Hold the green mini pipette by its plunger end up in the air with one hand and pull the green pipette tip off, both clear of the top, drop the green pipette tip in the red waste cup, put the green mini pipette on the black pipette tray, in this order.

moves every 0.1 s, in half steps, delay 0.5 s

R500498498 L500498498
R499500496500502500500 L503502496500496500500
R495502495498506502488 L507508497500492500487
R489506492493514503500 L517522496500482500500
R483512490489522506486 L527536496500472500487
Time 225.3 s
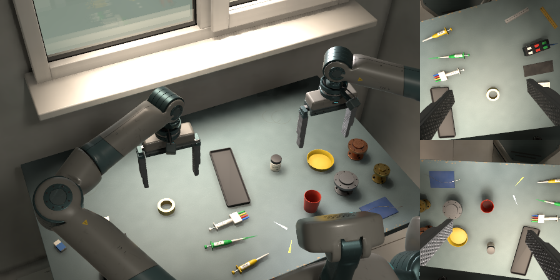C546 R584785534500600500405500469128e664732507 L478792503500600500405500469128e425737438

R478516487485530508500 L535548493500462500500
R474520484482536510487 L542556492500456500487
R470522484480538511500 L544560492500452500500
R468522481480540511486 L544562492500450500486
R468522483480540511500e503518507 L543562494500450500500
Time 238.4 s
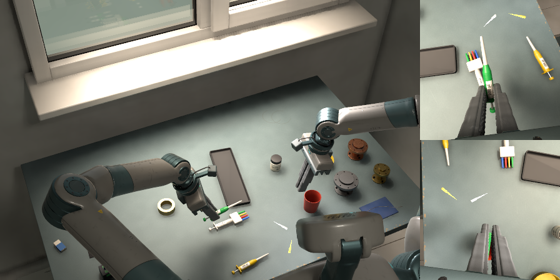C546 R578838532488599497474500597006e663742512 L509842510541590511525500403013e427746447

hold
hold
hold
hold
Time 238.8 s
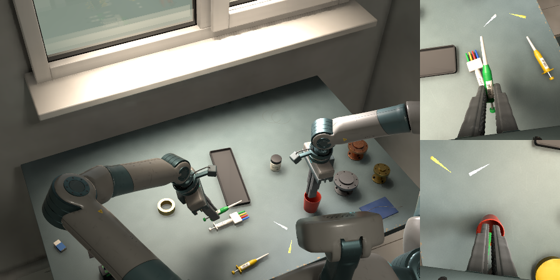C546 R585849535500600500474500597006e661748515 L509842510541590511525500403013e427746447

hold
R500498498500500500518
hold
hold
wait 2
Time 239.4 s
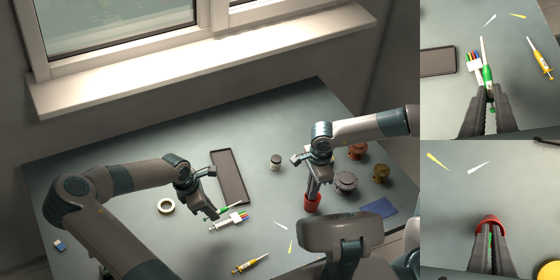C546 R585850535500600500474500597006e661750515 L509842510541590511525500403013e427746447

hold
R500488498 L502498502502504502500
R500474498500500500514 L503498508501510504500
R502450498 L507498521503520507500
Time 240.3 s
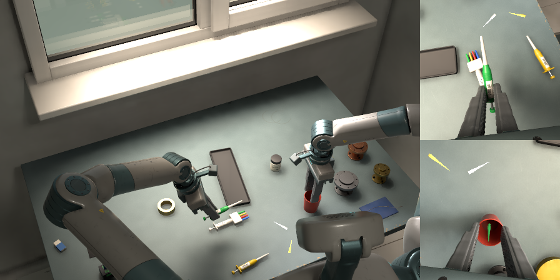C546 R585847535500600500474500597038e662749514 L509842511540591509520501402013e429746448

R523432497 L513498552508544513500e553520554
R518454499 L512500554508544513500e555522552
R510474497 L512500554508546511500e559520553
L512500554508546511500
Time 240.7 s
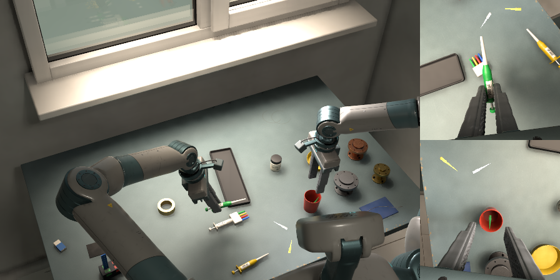C546 R587834535500600500474500597050e665744511 L511842518537593505501505400013e433748454

L512500554508544513500
L510502554510544514500
L510504554508544513500
L510504554508544513500
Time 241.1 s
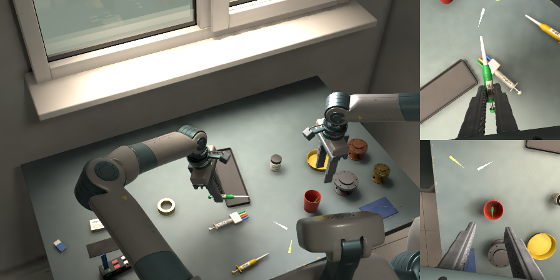C546 R591822535499600500474500597050e670738507 L514842529530595499471508405013e444751465

L512506554508544513500
L511508552508544513500
L510510554510546512500
L510510554508546511500e574522533
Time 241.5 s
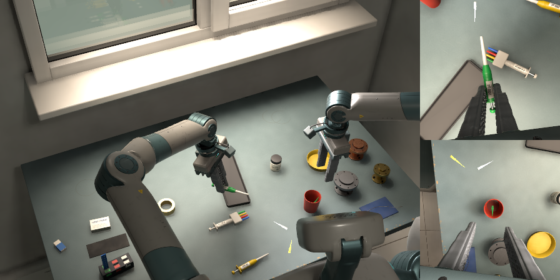C546 R592822535500600500474500597050e670738506 L516843538522597497447509416013e454754472

L510516554508546513500
L511516552508544513500
L511520552510544514500
L509524550510542512500
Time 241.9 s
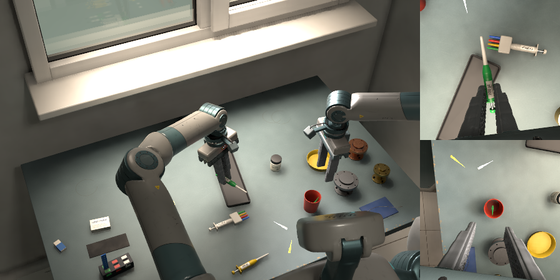C546 R592822535500600500474500597050e670738506 L518844548514599496426508433013e465758479

L507532548508538511500
L508536546507532509500
L509534538505522507500
L506528527
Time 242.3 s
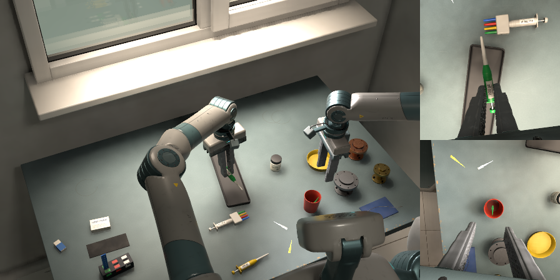C546 R592822535500600500474500597050e670738506 L520847557506600497411504456013e478762484

L504516515
hold
hold
hold
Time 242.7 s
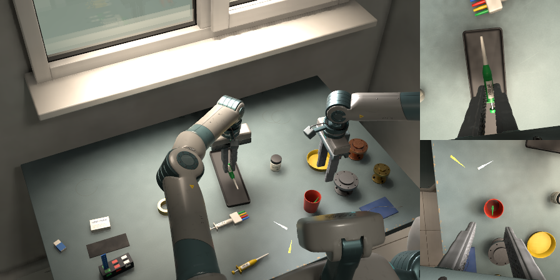C546 R592822535500600500474500597050e670738506 L521853565501600500403501474013e489769487

hold
hold
hold
R496498497 L497496495
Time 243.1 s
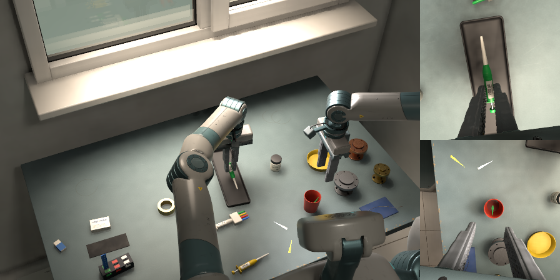C546 R592822535500600500474500597050e670738506 L522855568500600501403500476013e492772488

hold
hold
L499498496500502500500
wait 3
L499504496
L499512496
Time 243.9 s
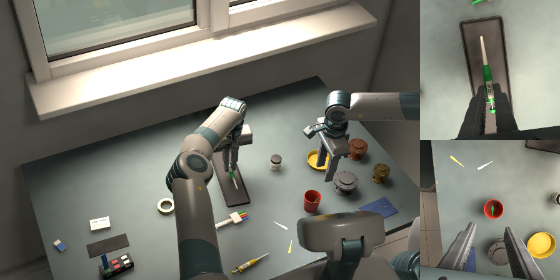C546 R591822535500600500474500597050e670738507 L521855568500600501403500476013e492772488

L499526496
L499534496
L499538496
L499534496
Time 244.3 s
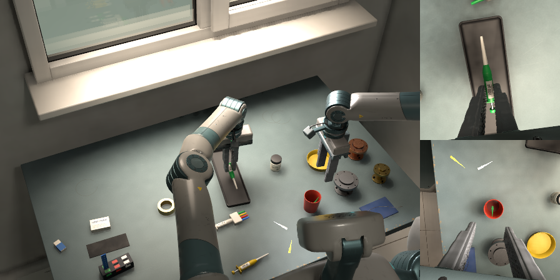C546 R591822535500600500474500597050e670738507 L521855567500600501403500477013e492772488

L499524496
L498512498
hold
hold
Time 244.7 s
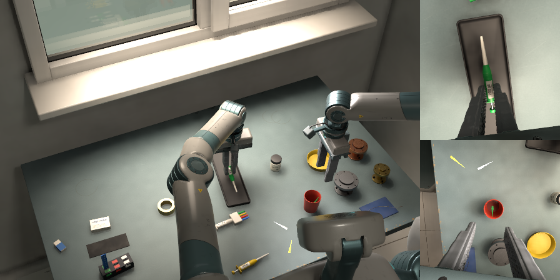C546 R591822535500600500474500597050e670738507 L521860567500600501403500477013e492774488

L499500496
hold
hold
hold
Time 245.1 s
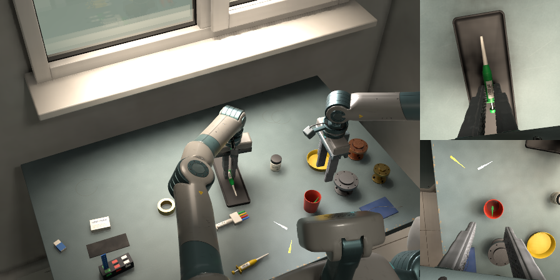C546 R591822535500600500474500597050e670738507 L521864567500600501403500477013e493778488

L499496496500500500513
hold
hold
hold
L501492496
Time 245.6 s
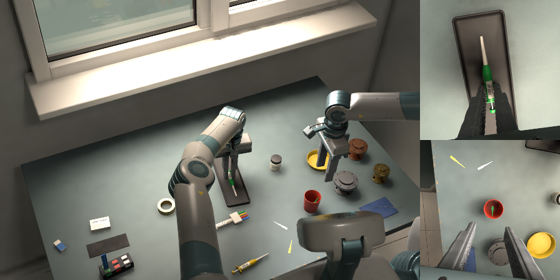C546 R591822535500600500474500597050e670738507 L521865567500600501403500477013e493778488

L501484496
L499468496e508482503
L499448496
L498424498500500500530
L499408496
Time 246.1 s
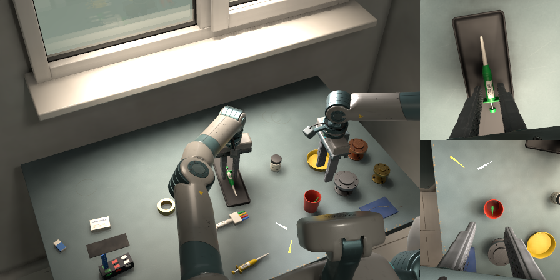C546 R591822535500600500474500597050e670738507 L521864567500600501403500477026e493778488

L499402496
L499406496
L499422496
L499444496e514472498
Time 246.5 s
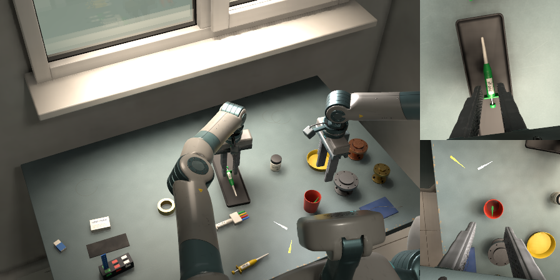C546 R591822535500600500474500597050e670737507 L521857567500600501403500477035e492773488

L499464496
hold
hold
hold
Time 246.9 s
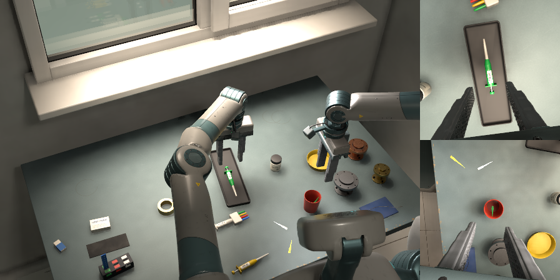C546 R591822535500600500474500597050e670737507 L521843567499600501403500477056e491766487

hold
hold
hold
hold
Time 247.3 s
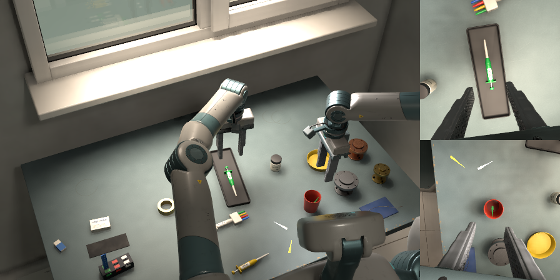C546 R591822535500600500474500597050e670738507 L521838567500600501403500477056e491761487

hold
hold
hold
hold
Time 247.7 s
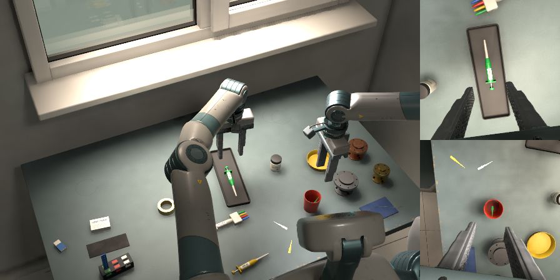C546 R591822535500600500474500597050e670738507 L521838567500600501403500477056e491761487

hold
hold
hold
hold
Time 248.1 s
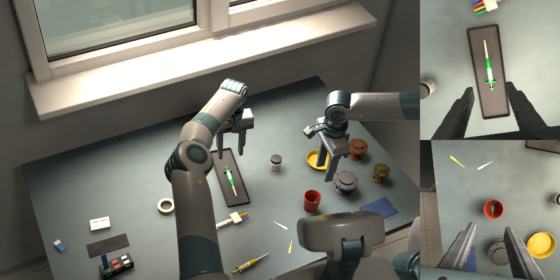C546 R591822535500600500474500597050e670738507 L521838567499600501403500477056e491761487

done
